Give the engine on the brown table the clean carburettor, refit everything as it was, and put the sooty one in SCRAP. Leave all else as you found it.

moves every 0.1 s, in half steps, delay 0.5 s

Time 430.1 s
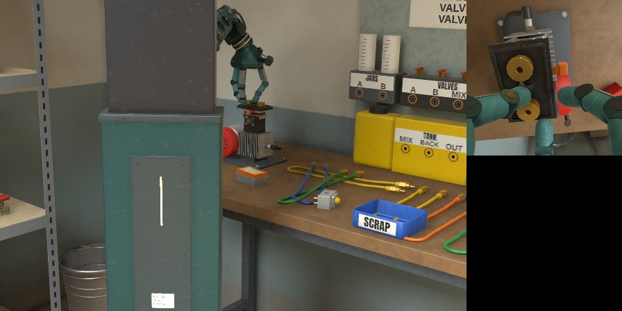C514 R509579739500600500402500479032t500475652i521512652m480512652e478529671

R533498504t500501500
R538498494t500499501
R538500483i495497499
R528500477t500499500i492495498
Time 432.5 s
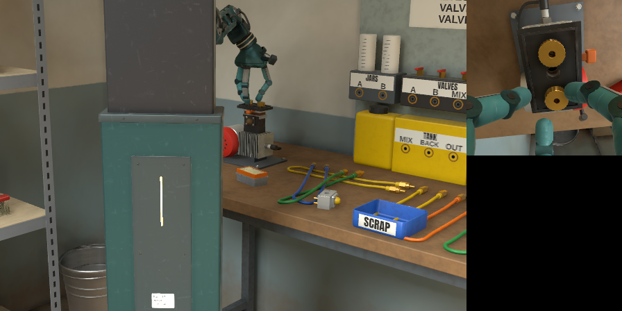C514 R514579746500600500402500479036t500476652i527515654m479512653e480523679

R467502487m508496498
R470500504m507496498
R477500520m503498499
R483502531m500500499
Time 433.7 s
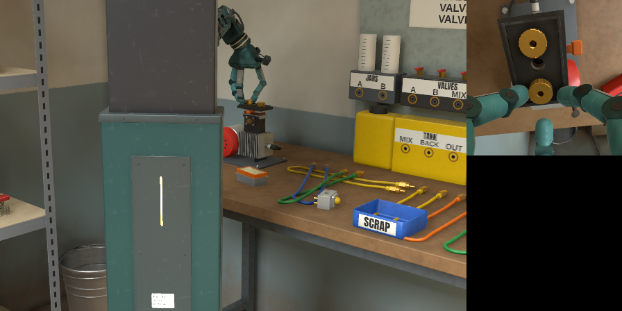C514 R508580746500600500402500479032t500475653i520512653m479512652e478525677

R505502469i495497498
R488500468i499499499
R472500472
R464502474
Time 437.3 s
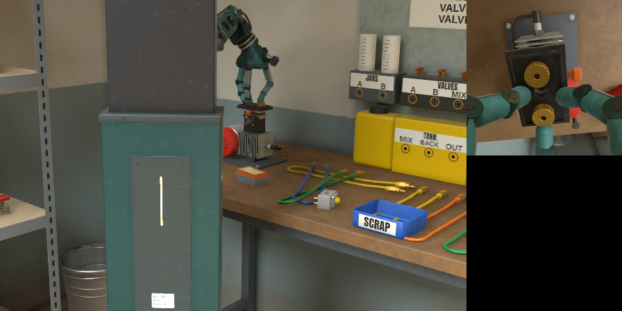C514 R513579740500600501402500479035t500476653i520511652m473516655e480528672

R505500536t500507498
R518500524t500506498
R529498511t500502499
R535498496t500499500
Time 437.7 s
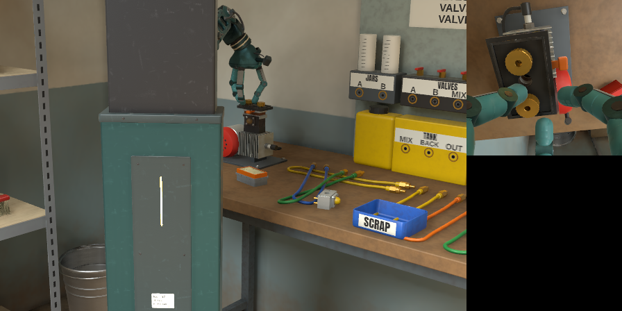C514 R508579741501600500402500479034t500471654i521512653m480511652e477528672

R539500484
R534500478i493496498
R518502471i492496497
R498502469i497498499
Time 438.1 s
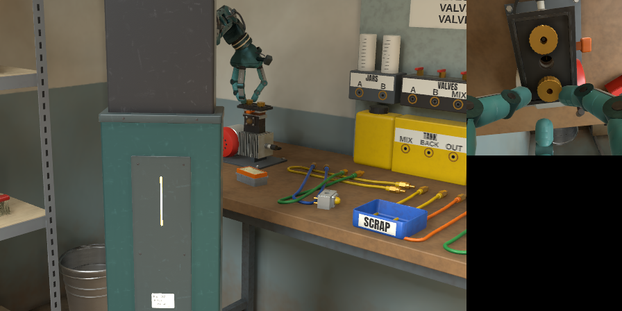C514 R510580747500600500402500479032t500477652i523513653m479512652e479523679

R480500470i500500499
R468502472i501501500
R465502479m506496498
R467500496m508495498
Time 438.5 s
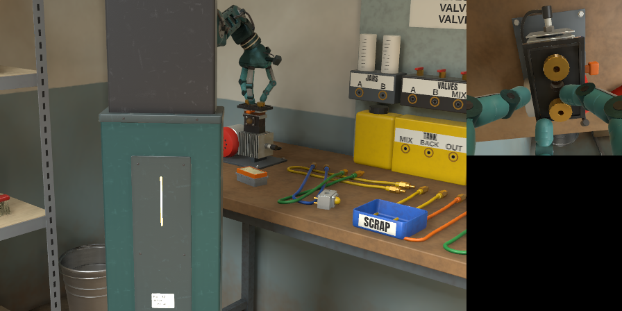C514 R516579744500600500402500479033t500476652i523513653m479512652e481524677

R471500514
R481502527m501500500
R487500537
R496502541t500505499
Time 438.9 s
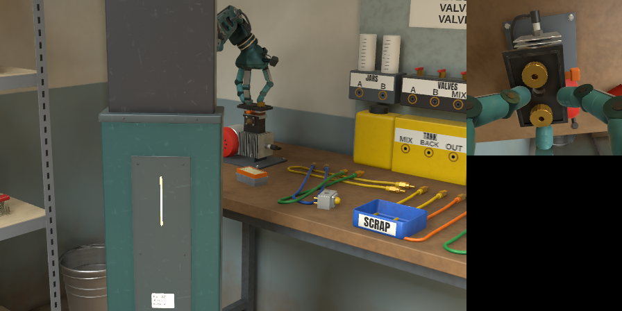C514 R512580739500600500402500479035t500476652i520512652m474515654e479529672

R508502534t500507498
R523500519t500506498
R532498507t500501500
R535498493t500499500
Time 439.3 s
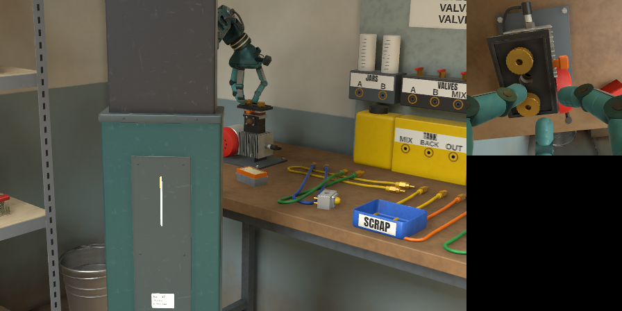C514 R508579740501600500402501479033t500472653i521512652m481511652e477528673

R537498484i495497499
R530500476i493496498
R514502471i493496498
R494502469i498499500
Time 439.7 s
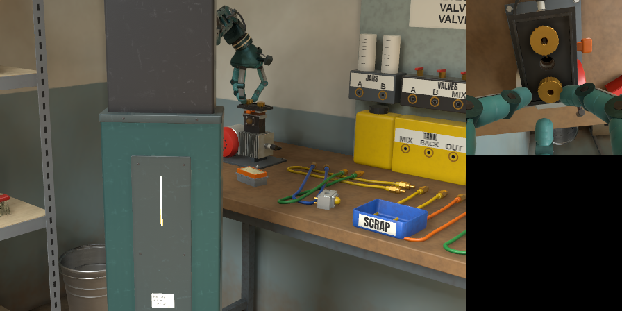C514 R510580747500600500402500479033t500477652i524514653m480512652e479523679

R477500472
R466502473i501501500
R468502481i501501500m507496498
R484500500m507496498
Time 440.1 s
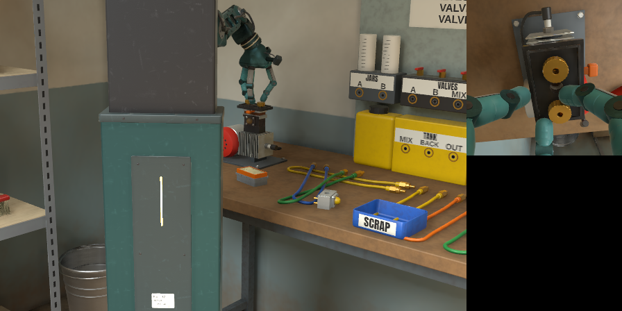C514 R516580743500600500402500479032t500476652i521512652m480512652e481525676

R499500519
R508500526m501500500
R506502522500506500500m499501500
R503502512500534500500
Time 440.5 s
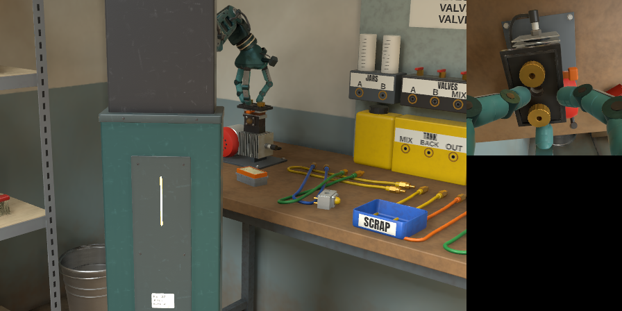C514 R512580739500600500402500479034t500476652i520512652m475514653e479529671

R499500503500564500500
R500498500500580500500
R500500500500582500500
R501500502500582500500
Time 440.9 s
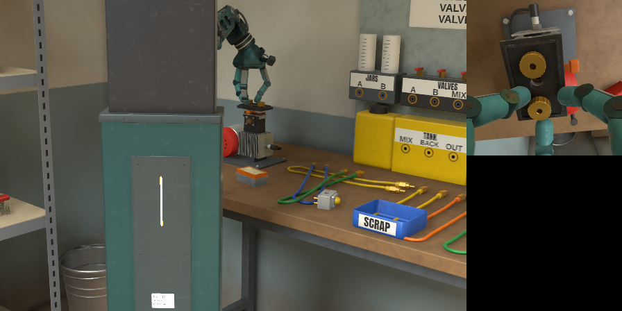C514 R511580742500600500402500479031t500476652i521512652m480512652e479527673

R500500500500578500500
R502498499498550501500
hold
R500498500500502500500
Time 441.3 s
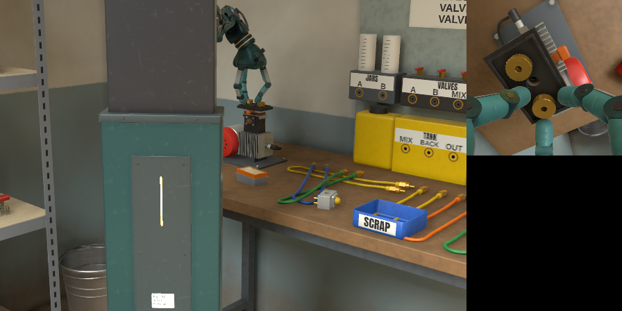C514 R511580743500600500403500524032t500476652i521512652m479512652e480521681

hold
hold
R500500500
hold
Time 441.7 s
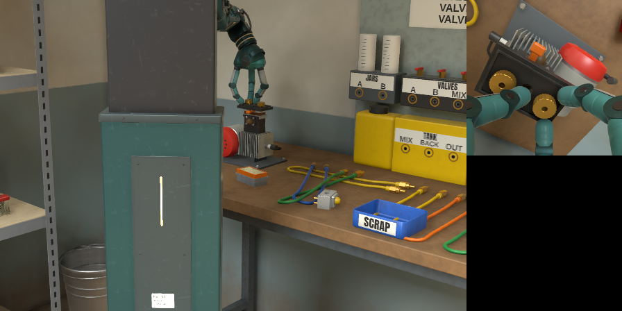C514 R512580743500600500423500564032t500476652i521512652m479512652e483509691

Rt500504500i496498500m504498500
hold
hold
Rt500504500i496498500m504498500
Rt500504500i496498500m504498500
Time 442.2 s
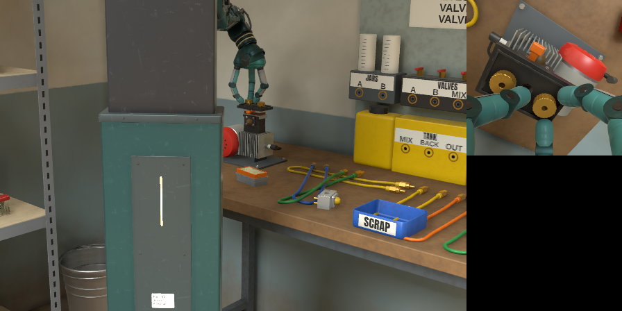C514 R511580743500600500423500563032t500476652i521512652m479512652e483509691

Rt500504500i496498500m504498500
Rt500499500i499500500m501500500
Rt500504498i494496497m506496497
Rt500509496i488493493m512493493
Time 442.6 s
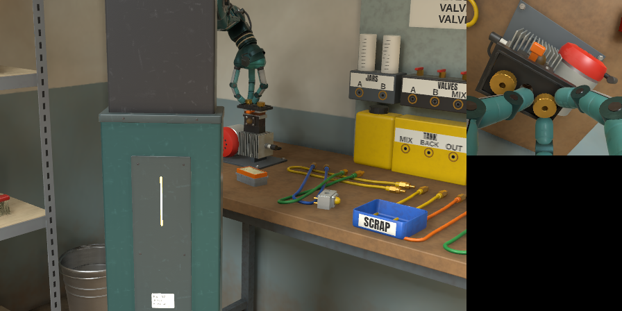C514 R512580743500600500423500563025t500479652i518510652m482510652e483509691

Rt500513494i484491490m516490490
R500500500500476500500
R500500500500434500500i485491492
R500500500500402500500m515491492
R500500500502388499500i486492492
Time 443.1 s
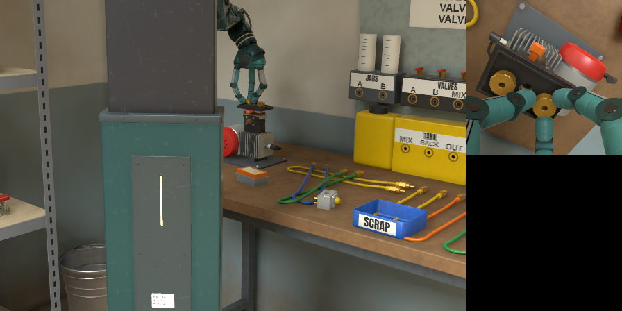C514 R511580743500600500423500563019t500482652i515509652m484509652e483509691

R500500500502386499500
R500500500500386500500
R500500500500386500500
R500500500500384500500
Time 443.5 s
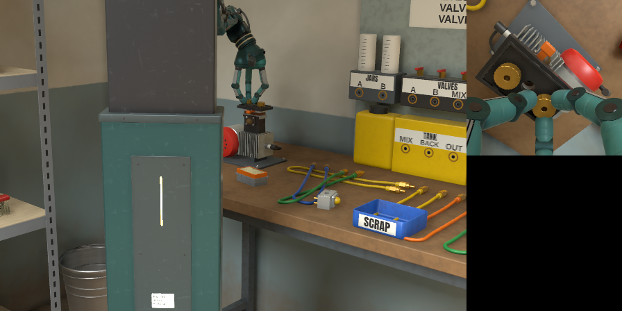C514 R511580743500600500407500537017t500483652i514508651m485508652e481514687

R500498500502406499500
R500492500502450499500
R500490500
R500490500501498502500
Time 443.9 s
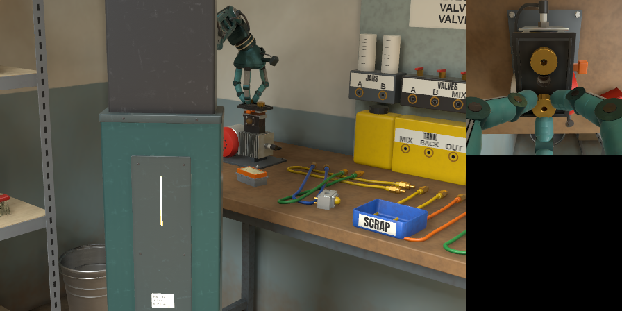C514 R511580743500600499410499457017t500483652i514508652m485509652e479527673

hold
hold
R500496500t500509496i489493494m512492493
R500500500500508500500t500504499i496497498m505497498
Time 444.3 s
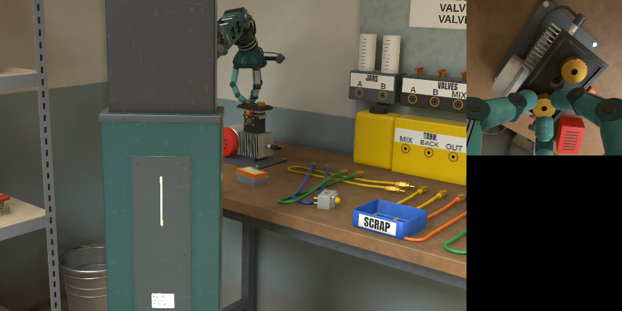C514 R511580743500600500444500417017t500483652i514508652m485509652e481532666

R500500500500546500500t500499500i501500500m499500500
R500500500500588500500t500499500
R498500501499610498500t500498500i501501500m499501500
R497502499497616499500t500498500i501501500m499501500
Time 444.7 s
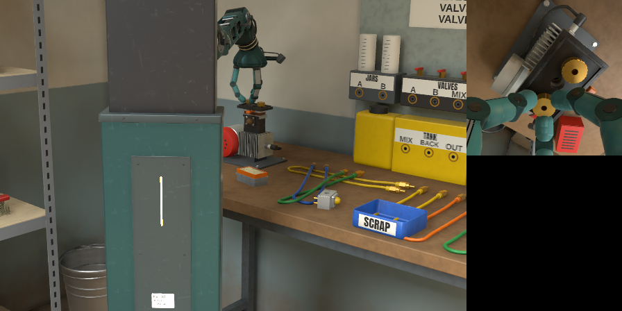C514 R511579743499600500444500417017t500483652i514508652m485509652e481532666

R499502498497616499500i501500499
R499502498497616499500
R501502497497614499500
R501502497498606501500
